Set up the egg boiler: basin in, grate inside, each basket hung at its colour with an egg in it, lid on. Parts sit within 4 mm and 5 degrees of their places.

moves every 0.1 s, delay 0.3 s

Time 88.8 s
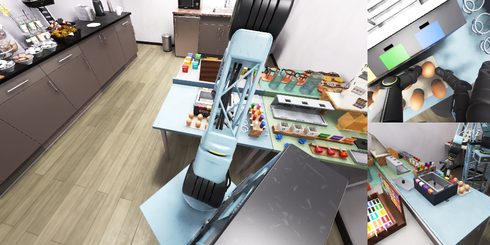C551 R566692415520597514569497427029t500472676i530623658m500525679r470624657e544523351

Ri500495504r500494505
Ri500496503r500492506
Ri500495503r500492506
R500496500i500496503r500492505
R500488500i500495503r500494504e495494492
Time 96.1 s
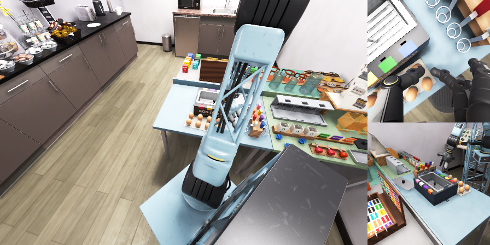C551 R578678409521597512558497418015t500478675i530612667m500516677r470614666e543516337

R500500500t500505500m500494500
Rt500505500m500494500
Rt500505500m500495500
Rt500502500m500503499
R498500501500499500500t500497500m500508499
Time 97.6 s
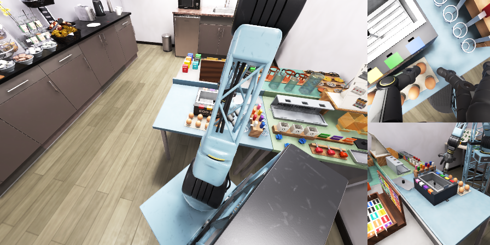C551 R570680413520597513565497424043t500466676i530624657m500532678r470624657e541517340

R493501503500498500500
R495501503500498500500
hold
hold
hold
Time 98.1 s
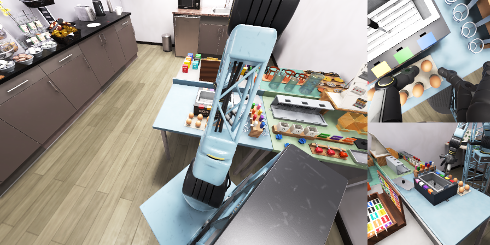C551 R566680415520597514569496427045t500464676i530624657m500533678r470624657e539518342

hold
R500508500
R500517500
R500522501
R500521500e501511518
R500519500e505510515
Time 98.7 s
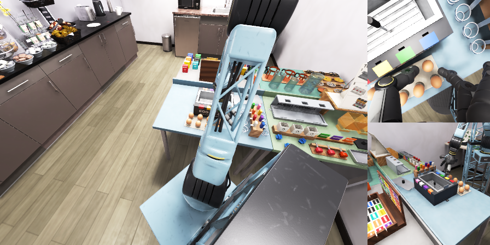C551 R566683415520597514569497428045t500464676i530624657m500533678r470624657e539519345

R500516500e506508512
R500509500
hold
hold
hold
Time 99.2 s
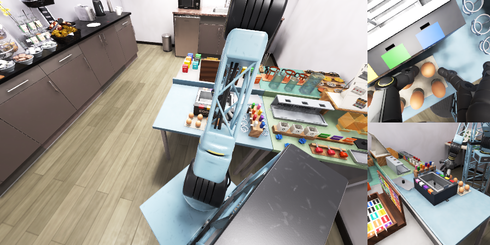C551 R566693415520597514569497428045t500464676i530624657m500533678r470624657e541524352

hold
Rt500504500m500497500
Rt500505500m500496500
Rt500505500m500496500
Rt500505500m500496500
Rt500505500m500496500
Rt500505500m500496500
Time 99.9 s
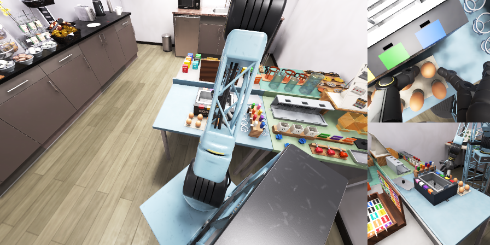C551 R566693415520597514569497428040t500467676i530624657m500530678r470624657e541524352

Rt500502500m500496500
Rm500499500
Rt500504499i500498502m500495499r500498502
Rt500507498i500494505m500491497r500493506
Rt500508497i500493506m500489496
Ri500492506r500492506
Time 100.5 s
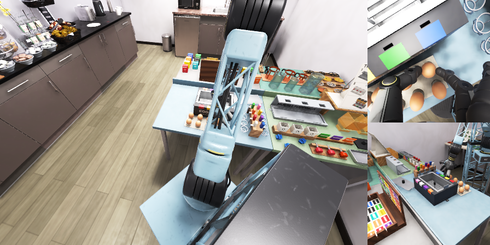C551 R566693415520597514569497428032t500472676i530624657m500527678r470624657e541524352

Rt500508498i500492506m500489497r500492506
Ri500492506r500492506
Ri500492505r500492505
Ri500492505r500492505
Ri500492505r500492505
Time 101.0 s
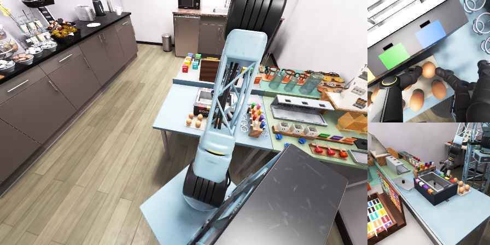C551 R566693415520597514569497428029t500473676i530614665m500525677r470614665e541524352

R500496500i500492505r500492505
R500488500i500492505r500492504e497494491
R504479497500502500500i500492504m500491498r500495502e494489483
R511472493500504500500t500504499i500498501m500498500r500499500e495485476
R524470488500508500500t500503500i500503498m500498500r500503498
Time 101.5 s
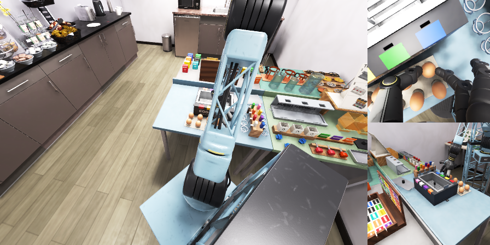C551 R566691415520597514569497428020t500476675i530601673m500519676r470601674e540522350

R539475481500513500500t500503500i500504498m500497500
R539486480500513500500t500499502i500526482m500502503r500525483
R521495489500507500500t500501502m500501503
Rt500502501m500499502
Rt500504500m500496500
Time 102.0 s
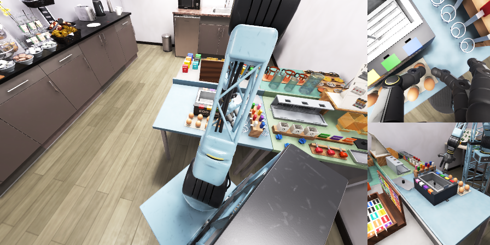C551 R578678409522597512557497418010t500481674i530601673m500514675r470601673e541516338

R500500500500500500500t500505500m500495500
Rt500504500m500495500r500501499
Rt500504500m500495500
R499500500t500498500m500503500
R496500502500499500500t500493500m500508500
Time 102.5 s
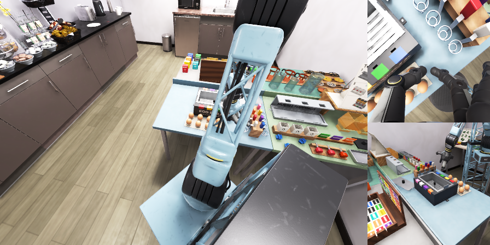C551 R581678407522597511554497416005t500484676i530624657m500513678r470624657e542516338

R492501504500497500500t500490500m500512500
R490502505500497500500t500488500m500512500
R490502505500497500500t500488500m500512500
R488502506500495500500t500487500m500512500
R484503508500494500500t500490500m500510500
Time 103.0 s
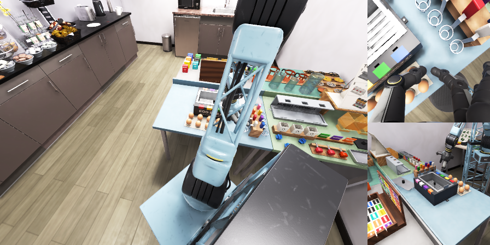C551 R578678409522597512557497418019t500478676i530624657m500520678r470624657e541516338

R482503509500494500500m500506500
R482503509500494500500
R486503507500495500500
R490502506500497500500
R492501505500497500500
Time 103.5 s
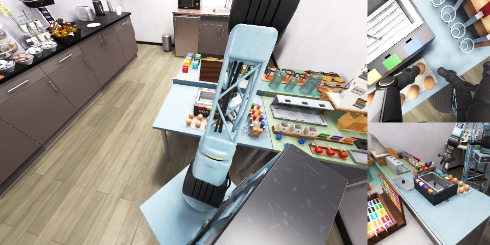C551 R571679412521597513564497423044t500465676i530624657m500533678r470624657e538517341

R492501504
R495501502500499500500
R498500501
hold
hold
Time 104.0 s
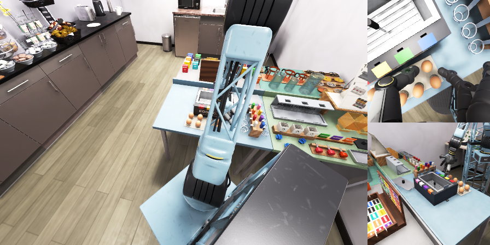C551 R566681415520597514568496427045t500465676i530624657m500533678r470624657e537518343

hold
R501508500e505504506
R501517500e509508512
R501522500e508510516
R499521500e504510517
R499518500e503510515
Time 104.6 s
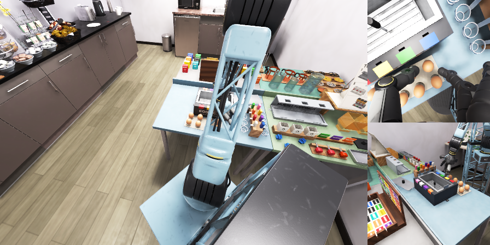C551 R566684415520597514569496427045t500465676i530624657m500533678r470624657e539519345

R500516500e504509512
R500509500e503505507
Re501501503
hold
R500500499
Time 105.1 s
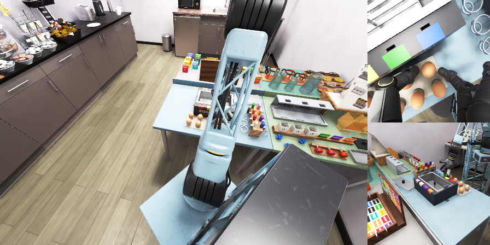C551 R566693415520597514569496427045t500465676i530624657m500533678r470624657e541524352

hold
hold
Rt500502500m500498500
Rt500505500m500495500
hold
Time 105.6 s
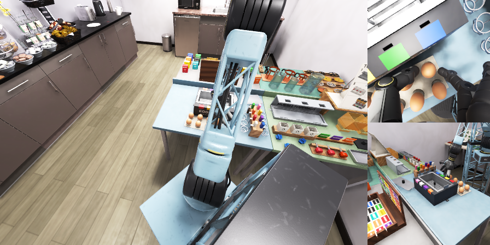C551 R566693415520597514569497427045t500465676i530624657m500533678r470624657e541524352

Rt500505500m500495500
Rt500505500m500495500
Rt500505500m500495500
Rt500505500m500495500
Rt500501500m500497499
Rt500503499i500497503m500493498r500497503
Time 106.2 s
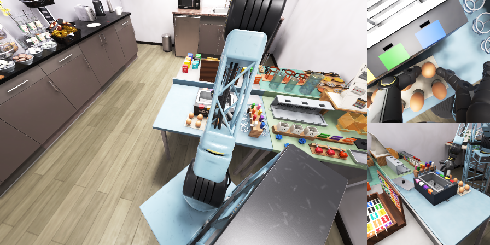C551 R566693415520597514569497427031t500472676i530624657m500526678r470624657e541524352

Rt500506498i500494505m500488496r500493506
Rt500507497i500493506r500493506
Rt500509497i500492506m500488496r500492506
Ri500492506r500492506
Rt500508498i500492506r500492506
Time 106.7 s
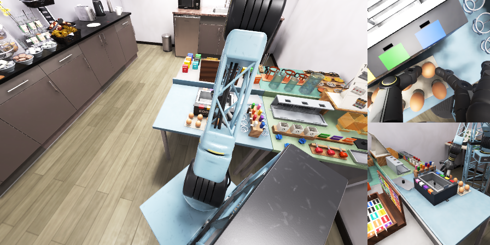C551 R566693415520597514569497427029t500472676i530619662m500525678r470618662e541524352

Ri500492505r500492505
R500499500i500492505r500492505
R501492500i500492505r500492505e498496493
R502484499i500492505r500492505e496492486
R507474495500502500500i500492504r500492505e501487477
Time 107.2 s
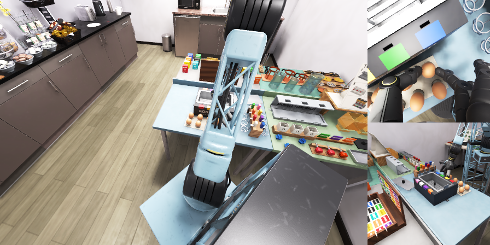C551 R566693415520597514569497427028t500473676i530607670m500524678r470607670e541524352

R516469491500505500500i500493504r500494503e506485471
R532472483500511500500
R544480477500516501500i500496502r500499500
R551489474500519501500r500498500
R553496473499519500500
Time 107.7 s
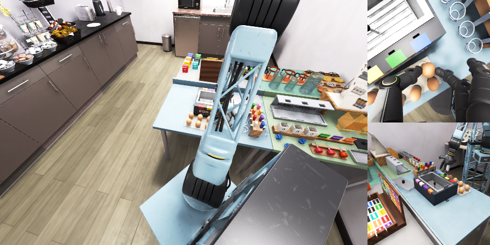C551 R573680411522597513562497422028t500473676i530598675m500524678r470597675e542517340

R548499476499518499500e515502496
R541501479500516499500
R528506486500510500500
R514510493500505500500
R505508497
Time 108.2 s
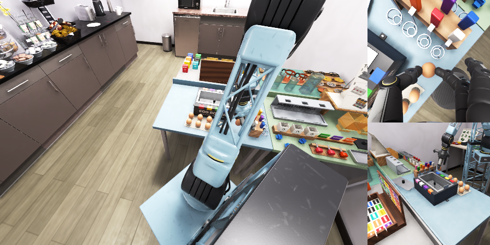C551 R601678397524597505531497405028t500473676i530595676m500524678r470595676e549517335

hold
hold
hold
hold
R507504501500501499500
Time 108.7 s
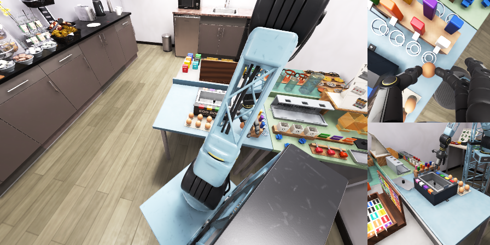C551 R603680396524597504529497404028t500473676i530595676m500524678r470595676e552518337

R515510502500501498500e499508518
R516517503500500498500e498512525
R512520503e498513525
R507520501500500499500
R502517500
R500509500
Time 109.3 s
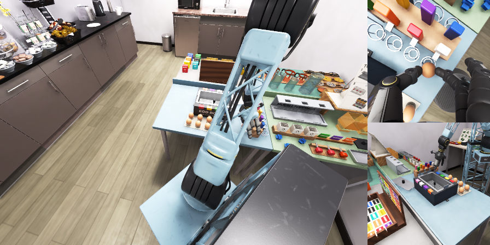C551 R608686397526597504528496404028t500473676i530595676m500524678r470595676e552523346

hold
R500500500
hold
hold
hold
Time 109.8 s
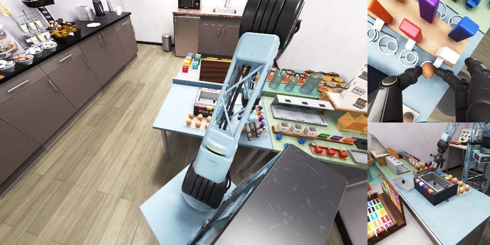C551 R609692397526596504528496404028t500473676i530595676m500524678r470595676e552525350

hold
hold
R500501500
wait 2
R500500499
R500501499
hold
R500501500
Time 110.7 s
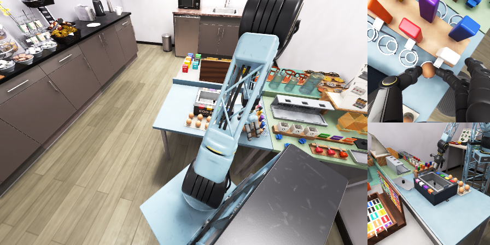C551 R610692397526596504528496404028t500473676i530595676m500524678r470595676e552526351

hold
R500502500
hold
hold
R500500500
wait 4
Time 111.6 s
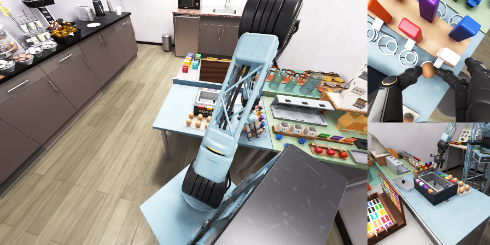C551 R610692397526596504528496404028t500473676i530595676m500524678r470595676e552526351

hold
R499500499500503500500
R499500500500507500500
R499501500500508500500e490503510
R500501501500507500500
R499501500500504500500
R500501500500502500500
hold
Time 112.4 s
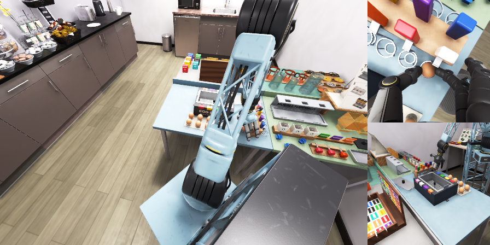C551 R609692397527596501518496402028t500473676i530595676m500524678r470595676e549527354

hold
R500500500
Re496501502
R500500500
hold
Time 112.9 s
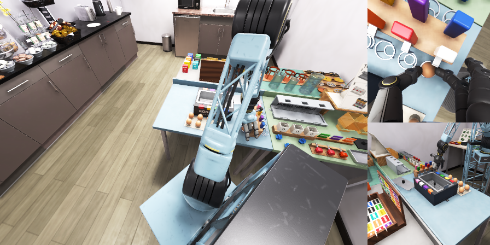C551 R609692397527596501516496401028t500473676i530595676m500524678r470595676e548527354

hold
hold
hold
Rt500504499m500495499
Rt500500499m500499500
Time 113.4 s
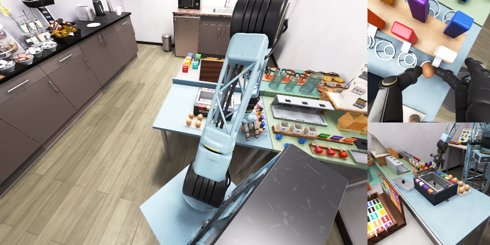C551 R610692397527596501516496401028t500473676i530595676m500524678r470595676e547527354

Rt500499500m500501500
Rt500499500
Rt500499500m500501500
Rt500499500m500501500
Rt500495500i500502499m500505500r500502499
Rt500494500i500516492m500506500r500514493
Rt500495500i500519489r500520489
